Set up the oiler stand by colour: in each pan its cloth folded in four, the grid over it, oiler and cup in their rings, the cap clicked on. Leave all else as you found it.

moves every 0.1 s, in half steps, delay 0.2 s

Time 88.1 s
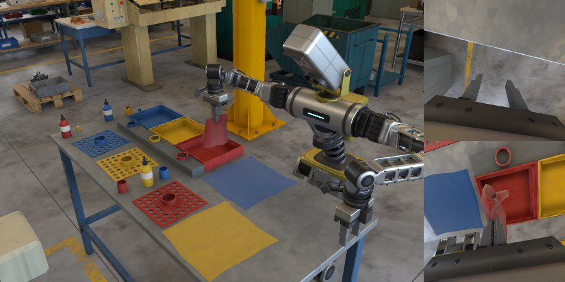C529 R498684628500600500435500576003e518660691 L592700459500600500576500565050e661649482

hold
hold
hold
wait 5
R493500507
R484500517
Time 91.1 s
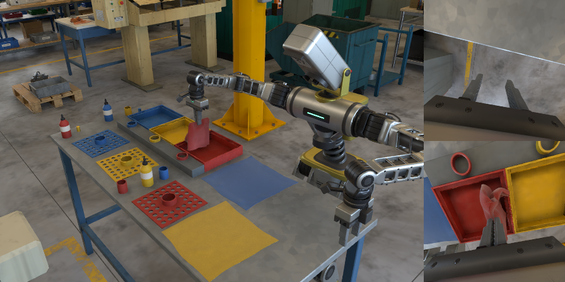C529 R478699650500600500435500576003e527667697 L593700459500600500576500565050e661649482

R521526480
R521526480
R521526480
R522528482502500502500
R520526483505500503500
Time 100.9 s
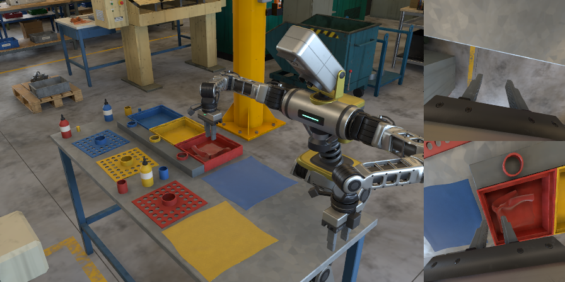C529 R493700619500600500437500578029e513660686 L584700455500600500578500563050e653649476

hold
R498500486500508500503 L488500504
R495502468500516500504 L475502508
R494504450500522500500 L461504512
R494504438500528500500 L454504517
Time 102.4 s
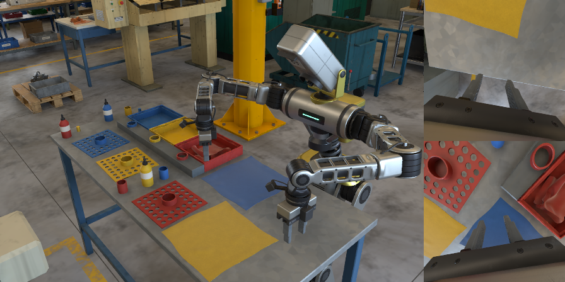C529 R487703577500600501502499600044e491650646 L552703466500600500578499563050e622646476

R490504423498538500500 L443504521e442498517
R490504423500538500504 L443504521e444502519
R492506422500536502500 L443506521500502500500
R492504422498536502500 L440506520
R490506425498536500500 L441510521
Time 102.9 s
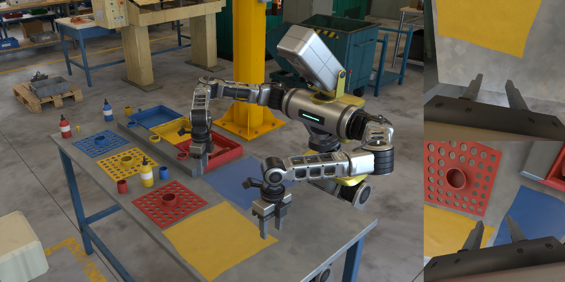C529 R485704555501600501537499593048e491648625 L536704472501600500578499562050e605647481

R490508425500538500500 L445518521
R490514425500538502500 L450528518
R491524429500536502503 L458538515
R491542441498534502500 L468548513500502502500
R491558455498530502500 L479556509
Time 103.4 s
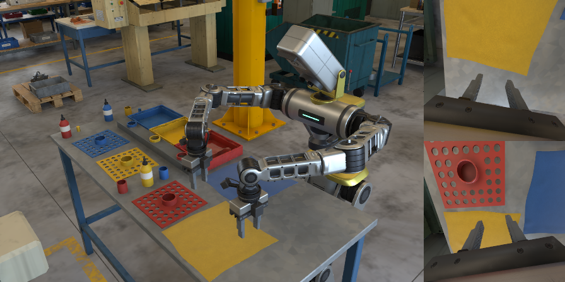C529 R482707534501600501567499574048e496650603 L521709477501600501579499562050e590652489

R491566471498518500500 L488558504
R495568483 L492556503
R497560492 L494548503
R499550496 L498540500
R500536500 L500530500
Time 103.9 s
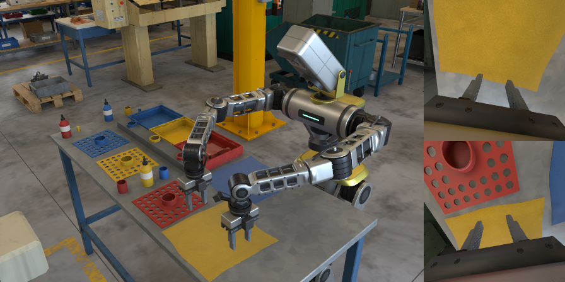C529 R481723525501600500580499560051e499660594 L516724479500600501579499561050e586660492

R500526500 L500520500
R498516500 L500514500
R500510500 L500510500
R500508500 L500508500
R500508502 L500508500
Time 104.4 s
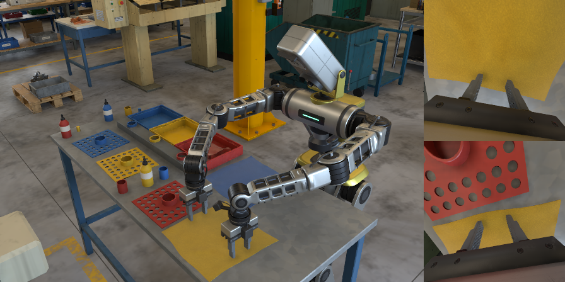C529 R481731525500600500580500561051e500663593 L516731479500600501579500561050e586663493

R500508500 L500508500
R500506500
R500506500502500500497 L500504500
R500506500502500500496
R500506500500500500509
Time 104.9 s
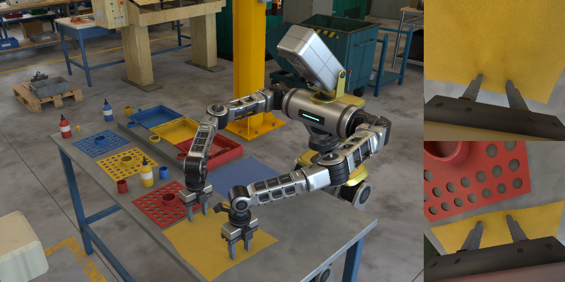C529 R481732525500600500580500561051e500664593 L516732479500600501579500561050e586664493

hold
hold
hold
R500506502502500500493 L500502500500500500492
hold
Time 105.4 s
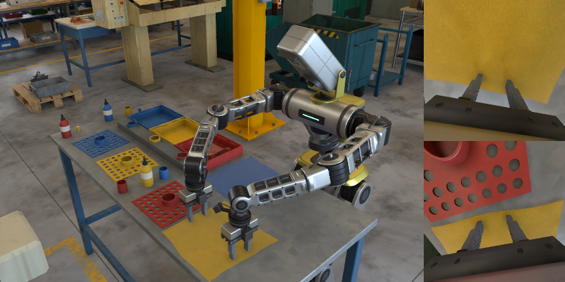C529 R480732525500600500580500561050e500664593 L516732479500600500579500561050e586664493

hold
hold
R500506500500500500496 L500502500500500500497
hold
hold
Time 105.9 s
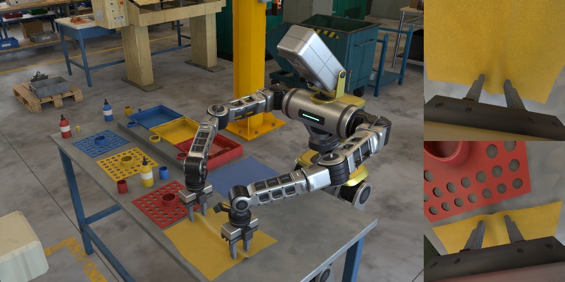C529 R480732525500600500580500560039e500664593 L516732479500600500579500561040e586664493

hold
R502506502500498498495 L500502498500500498494
hold
R500506500500500500500 L498502500500500500500
hold
R500506500502500500495 L500502500500500500496
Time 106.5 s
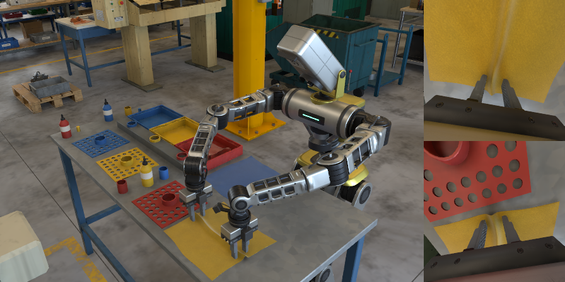C529 R481732525500600500579500561034e500664593 L516732479500600500579500561034e585664493

hold
hold
hold
R500506502500500500494 L500502498500500500494
hold
hold
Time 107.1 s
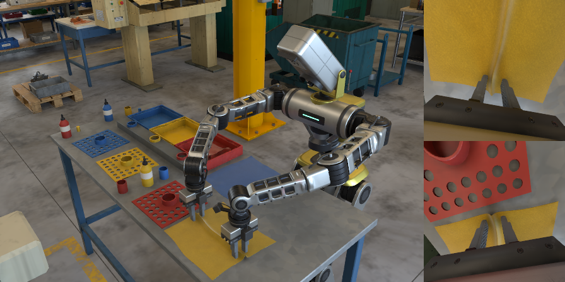C529 R481732525500600500579500561023e500664593 L516732479500600500579500561024e586664493

hold
R500506500500500498496 L500502500500500500495
hold
hold
hold
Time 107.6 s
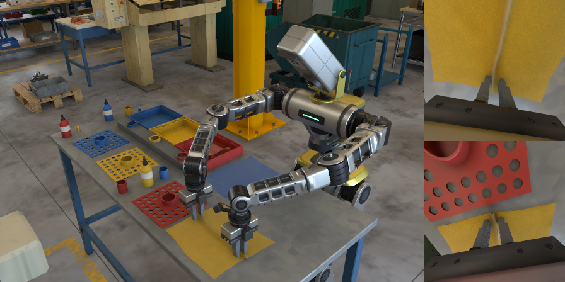C529 R480732525500600500579500561019e500664593 L516732479500600500579500561019e586664493

R500506502502500500494 L498502500502500500495
hold
L500502500500500500500
R500506500500500500500
R500506500500500500495 L500502498500500500495
hold
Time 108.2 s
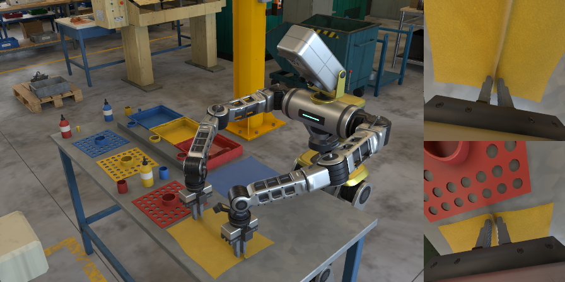C529 R481732525500600500580500561013e500664593 L516732479500600500579500561014e586664493

R502506502
hold
R500506502500500500495 L500502500500500500495
hold
hold
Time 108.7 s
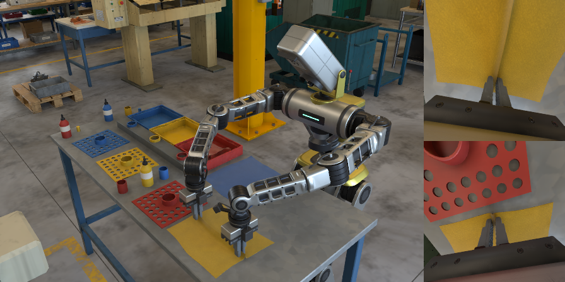C529 R481732525500600500580500561002e500664593 L516732479500600500579500561003e586664493

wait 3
R500502502 L498498500
R500494502 L498490500
R500480500 L500478500
R500466498 L502466500
R500460498 L500460500
R500458500 L500456500
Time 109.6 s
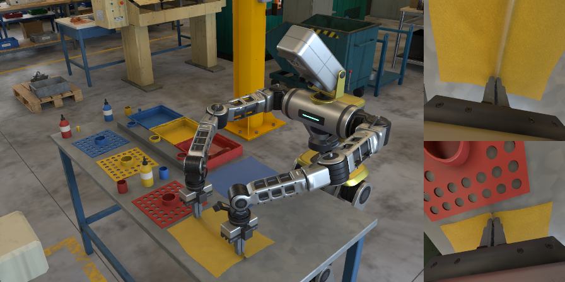C529 R481729525500600500580500561002e500662594 L516729479500600500579500561003e586661492

R500454500 L502454498
R501452496 L504454497
R501456496 L504456497
R501456496 L504456497
R499456496502498500500 L504454497
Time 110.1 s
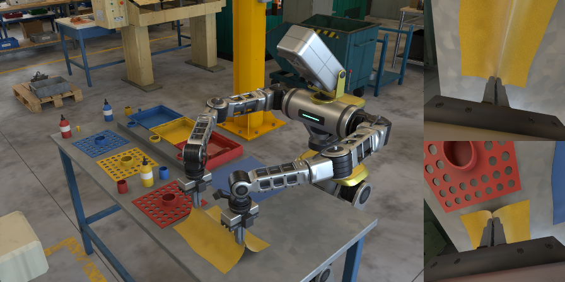C529 R481717524500600500580500561002e500656594 L517717479500600500579500561003e588655491

R499454496502496500500 L506454497500498500500
R501456494500496500500 L506458497500496500500
R501458494500496500500 L506460497500494500500
R501464494500496500500 L506462497
R501468496500496500500 L504468497500496498500
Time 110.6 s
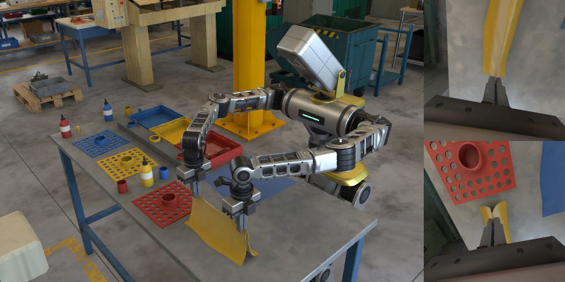C529 R481705523500600500578500563002e502650592 L518705478500600500578500563003e589649491

R502476498 L504476497
R500482498500498500500 L502482498500498500500
R500490498 L502488498
R500496498
hold
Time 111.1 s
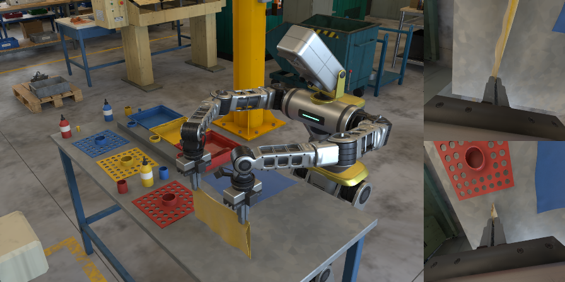C529 R481698522500600500576500565002e503648590 L519697477500600500576500565003e589646491

hold
hold
hold
hold
hold
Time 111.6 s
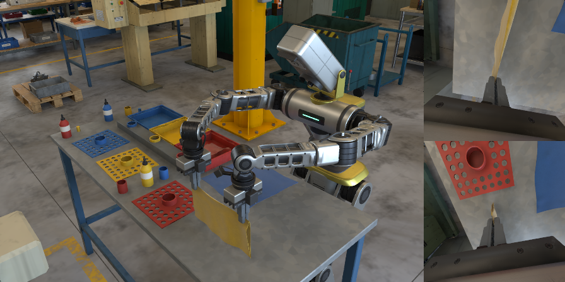C529 R481698522500600500576500565002e503648590 L519697477500600500576500565003e589646491

hold
hold
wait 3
R500508502 L502508500
R501516504 L502516502
R505524507 L509524505
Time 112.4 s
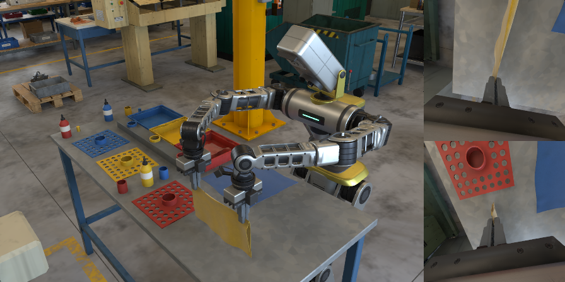C529 R481698522500600500576500565002e503648590 L519698477500600500576500565003e590646491

R512528510 L514528510
R519528515 L521528515e524500482
R522528521 L523528517
R524528523498500502500 L523528519498500502500
R523528521497500505500e482500537 L525528518497500505500
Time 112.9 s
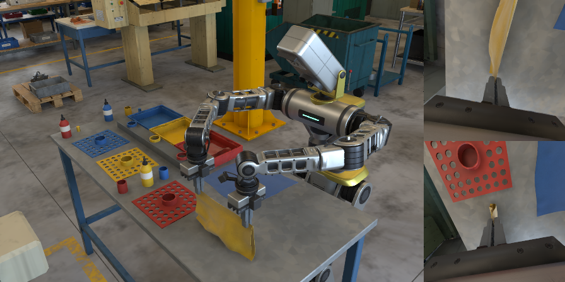C529 R485705525500600500576500565002e499651596 L523705481500600500576500565003e595648487

R523528521491500509500e482492539 L525528518491498509500
R522528521488500514500e481496546 L523528519486498514500
R522528521486500516500 L523528521484500517500
R523528521487500518500 L523526519484500517500
R523528521487500518500 L525528518486500516500
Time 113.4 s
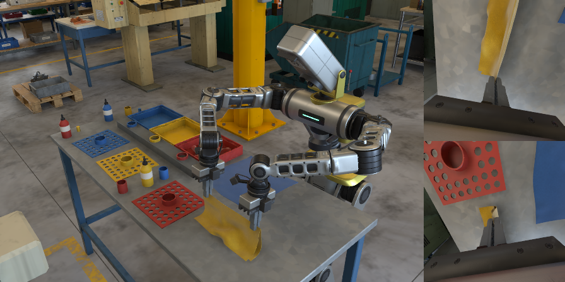C529 R491713531490599491576513564002e494650607 L529713486490599491575514565003e606647481

R523526521484500517500 L525528518486500516500
R522528521484500517500 L523528519485500519500
R522528521486500516500 L523528519485500519500
R523530521487500518500 L523530519484500517500
R523530521487500518500 L523530519484500517500
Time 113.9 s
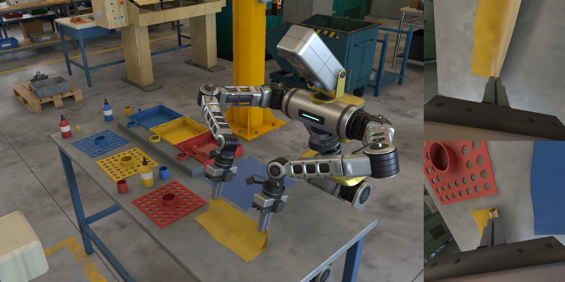C529 R498721536474594477572534561002e491651615 L536721492473594478571535561002e614648477

R522526521486500516500 L525528518486500514500
R521522519488500514500 L523522519488500514500
R519520517490500514500 L519518517490500514500
R516516514490500512500 L516516514490500512500
R512512510493500507500 L514512510491500507500
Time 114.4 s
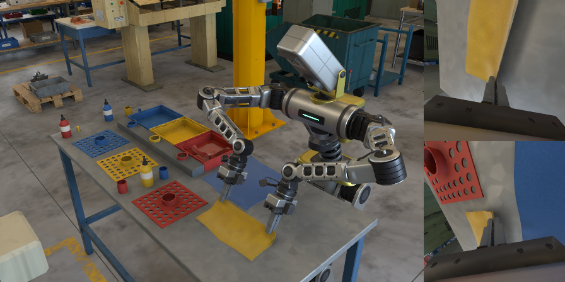C529 R504728541461586466565552556002e491656618 L542727497460585467565552556002e618653476

R509508509495500505500 L509508507495500505500
L505504503
hold
hold
hold
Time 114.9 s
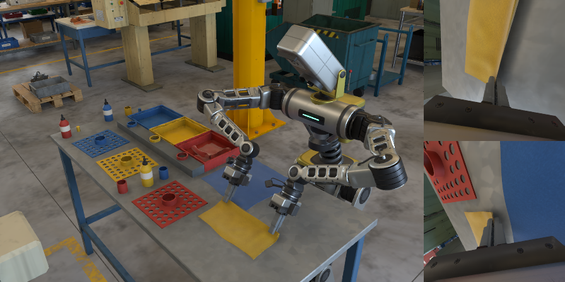C529 R506730543457582462563557553002e490658618 L544729499456582463563557553002e618655476

R500500500
R500500500500500502513 L500500500500500500513
R500498500 L500498500
R503496504 L502494502
R507492507e500490502 L507492505
R512486510e500486500 L512488510e504490501
R518482513 L516480514e504484501
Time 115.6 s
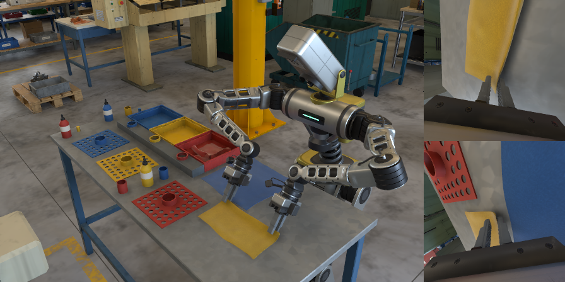C529 R506729544456582463562557553015e490657618 L544729499456582463563557553015e619655475

R517474516500500500504 L517474516500500500504e506484501
R516470514 L516470514e508482501
R513466506504494499503 L519464507503500495505
R508464499510480498500 L526460496508500489500
R503464495514470498503 L531458489514498484504
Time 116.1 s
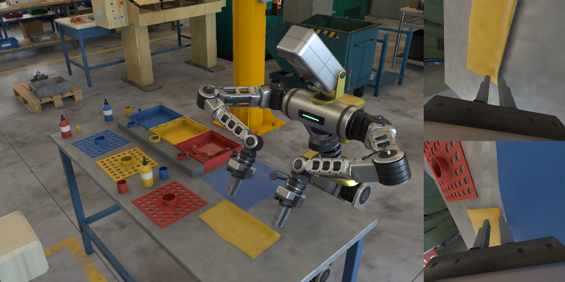C529 R511722547457582463562557554022e491652620 L549722502457582464563557553025e622649475

R503462491516466498500 L533458491515500481500
R504464487516466498503 L538460494515500481505
R503466483514466500500 L542464499515500481500
R503468479514466500503 L545470505515500481504
R504472475514466498500 L546476511516500483500
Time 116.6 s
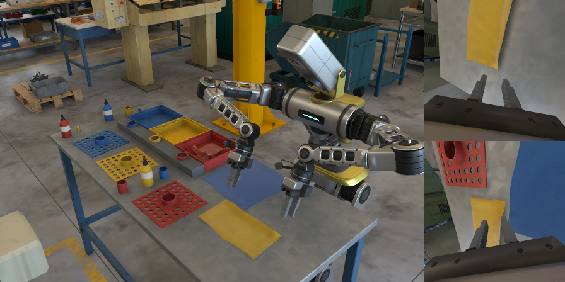C529 R512712545469588463544548576028e492644624 L558711501470592475570539560034e634643475

R504478473516466498503 L547482515515500481505
R503480469514466500500 L549486519515500481500
R503484465514466500503 L548488519515500481504e525492504
R504490463514466500500 L548490519514500484500
R504494463514466498503 L541492518512500484500
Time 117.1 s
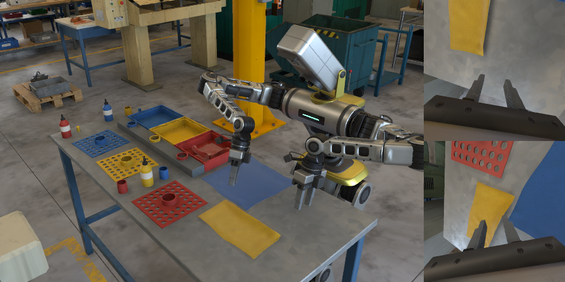C529 R513706538481593468517536592037e493640618 L571705504486598489575518564047e642641476

R504496463516466498500 L535492517512500486500
R502498463516466499503 L528494512508500489503
R502498463514466500500 L521496507507500493500
R502498463514466500503 L513498506
R502498463514468500500 L505500503502500498500
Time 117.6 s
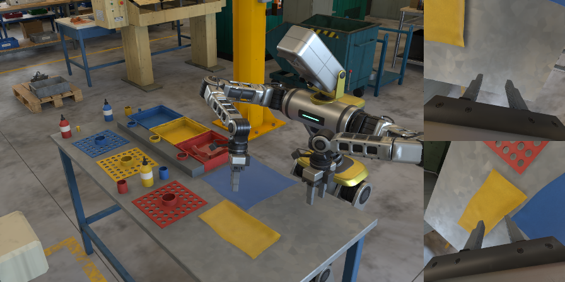C529 R514704527491597477486521597043e496642607 L581703509499600499576502565050e646642477

R504502463514468498503
R504506461514466498500
R503510465514466500503
R503516469514468500500
R503518477512472500500
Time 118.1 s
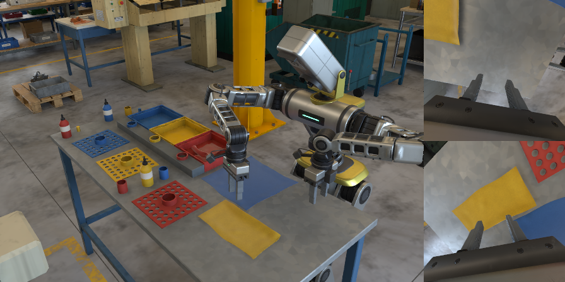C529 R515705517498599489456509589052e503645592 L582703509500600500576500565050e646642477

R500522488510476500500
R499520494506482499503
R500516498504486499500
R500508500504492499500
hold
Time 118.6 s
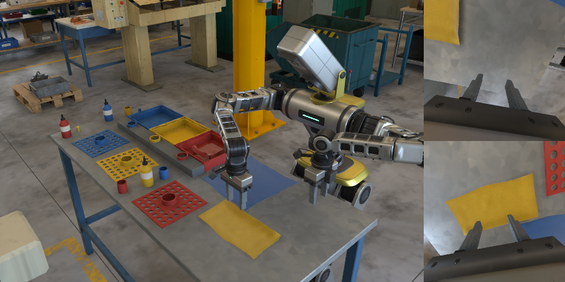C529 R515710513501600499437501578055e507650585 L582703509500600500576500565050e646642477

hold
R504524501e500502500
R509550505
R511566506
R507568505
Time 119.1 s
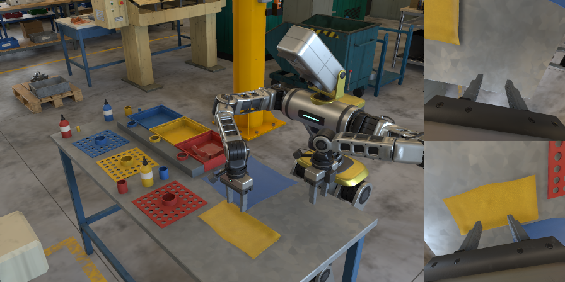C529 R516714513501600500435500576055e507651584 L582703509500600500576500565050e647642477

R505560503
R502546500
R500528500
R500516500
R500510500
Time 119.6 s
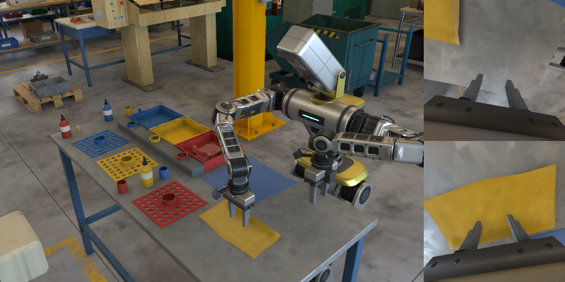C529 R517729514501600500435500576055e507659583 L582703509500600500576500565050e647642477

R500510500
R500508500
R500506500
hold
hold
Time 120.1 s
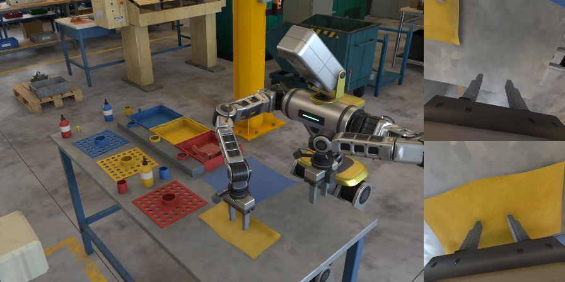C529 R517732514501600500435500576055e507660583 L582703509500600500576500565050e647642477

R500504500500500500493
hold
hold
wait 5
R500504500500500500495
hold
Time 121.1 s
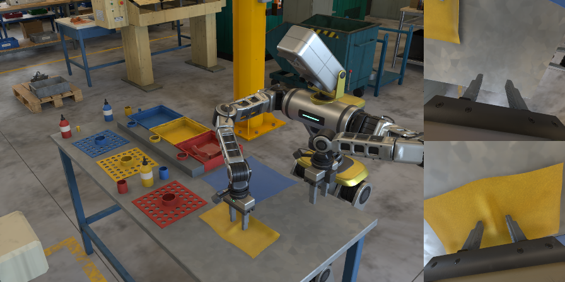C529 R517732514500600500435500576049e507660583 L582703509500600500576500565050e647642477

hold
hold
R500504500500500500495
hold
hold
hold
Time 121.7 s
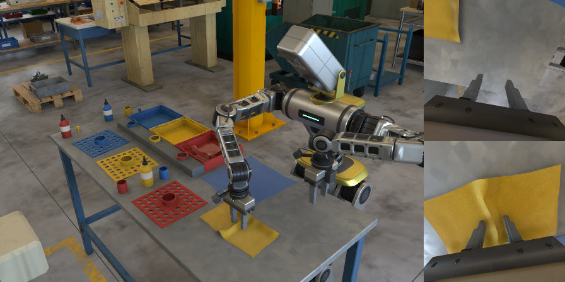C529 R517732514500600500435500576039e507660583 L582703509500600500576500565050e647642477

R500504500500500500494
hold
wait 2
R500504502500500500495
hold
hold
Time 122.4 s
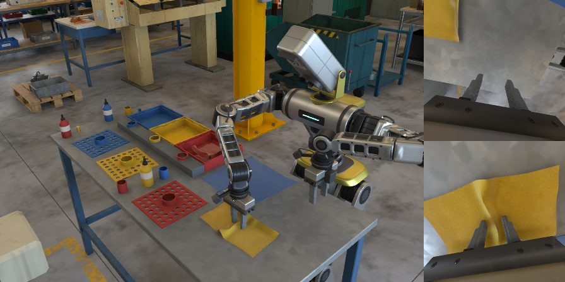C529 R517732514500600500435500576029e507660583 L582703509500600500576500565050e647642477

hold
R502504500502500500495
hold
hold
R500504502
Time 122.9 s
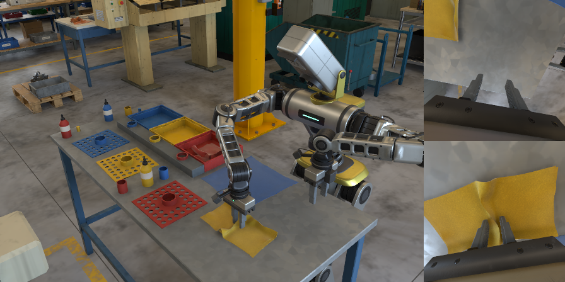C529 R517732514500600500435500576024e507660583 L582703509500600500576500565050e647642477

R500504502500500498494
hold
hold
hold
R500504500500500500495
hold
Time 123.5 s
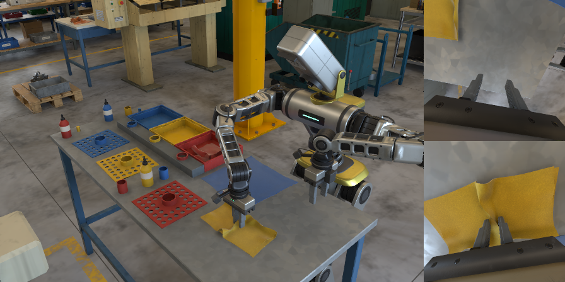C529 R517732514500600500435500576018e507660583 L582703509500600500576500565050e647642477

hold
hold
R500504500502500500495
hold
R500504502500500500500
hold
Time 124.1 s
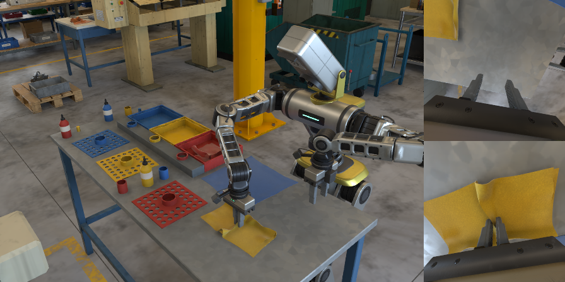C529 R517732514500600500435500576009e508660583 L582703509500600500576500565050e647642477

R500504500500500500495
hold
hold
hold
hold
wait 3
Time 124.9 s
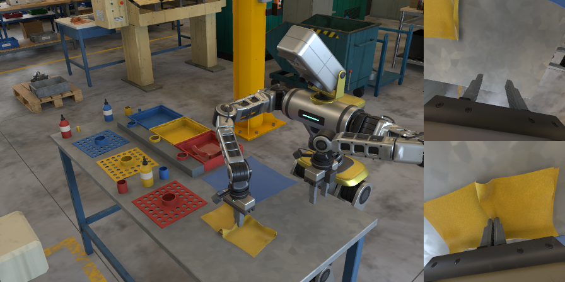C529 R517732514500600500435500576002e507660583 L582703509500600500576500565050e647642477

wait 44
R500498502
R500490502
R500480500
R502474500
R500472500
R500472500
R500476500
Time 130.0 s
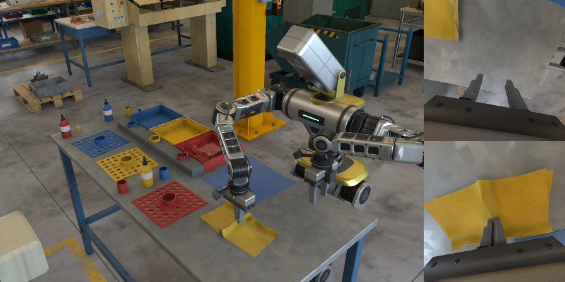C529 R518727514500600500435500576002e507657584 L582703509500600500576500565050e647642477

R500480498
R500484500
R500490500
R498496500
hold
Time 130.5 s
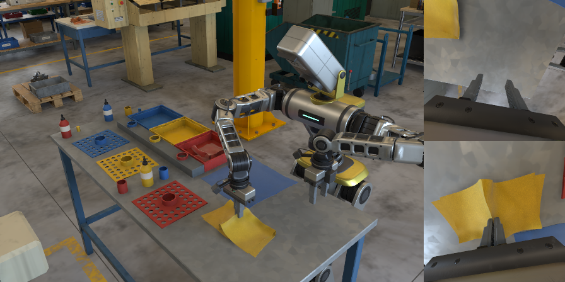C529 R518722514500600500435500576002e507654584 L582703509500600500576500565050e647642477

hold
R500500500
R500504500
R500512500
R500520500
R500526500
R502528500
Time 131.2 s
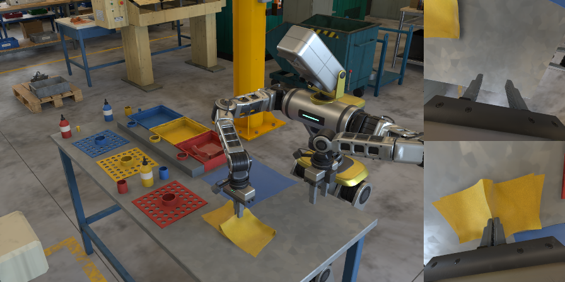C529 R517723514500600500435500576002e507656584 L582703509500600500576500565050e647642477

R502526500
R500522500
R500516500
R500512500
R500508500
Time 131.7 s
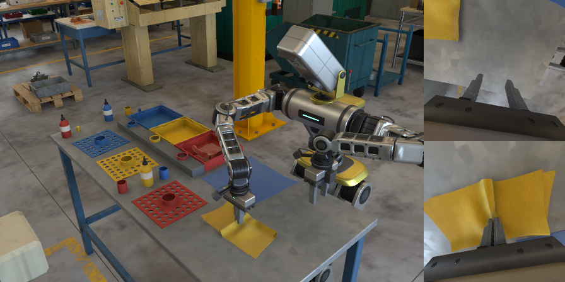C529 R517730514500600500435500576002e507659583 L582703509500600500576500565050e647642477

R500506500
R500506500
R500506500500500500511
hold
hold
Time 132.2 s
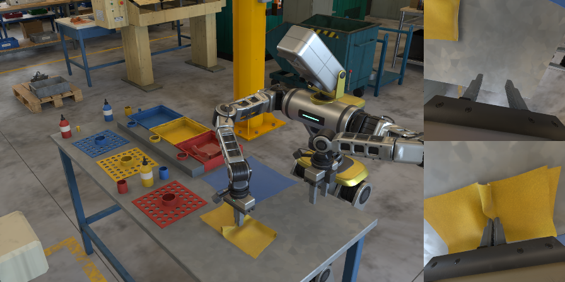C529 R517732514500600500435500576005e507660583 L582703509500600500576500565050e647642477

hold
R500502500500500500507
hold
hold
hold
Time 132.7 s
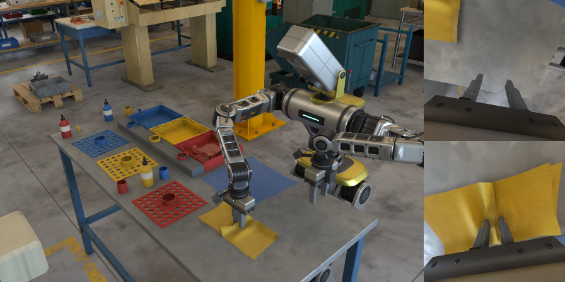C529 R517732514500600500435500576020e507660583 L582703509500600500576500565050e647642477

R500502500500500500508
hold
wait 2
R500502502500500500508
hold
R500502500
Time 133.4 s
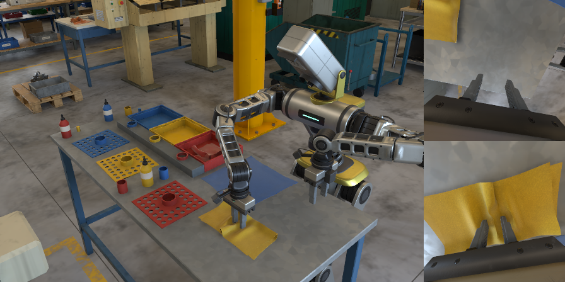C529 R517732514500600500435500576035e507660583 L582703509500600500576500565050e647642477

hold
R500502500502500500509
hold
hold
hold
hold
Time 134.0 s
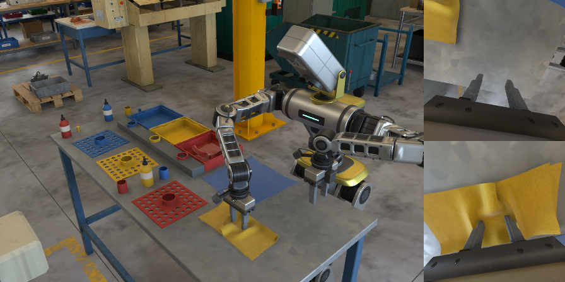C529 R517732514500600501435500576044e507660583 L582703509500600500576500565050e647642477

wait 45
R500502500500500500506
hold
hold
hold
R500502500500500500505
hold
hold
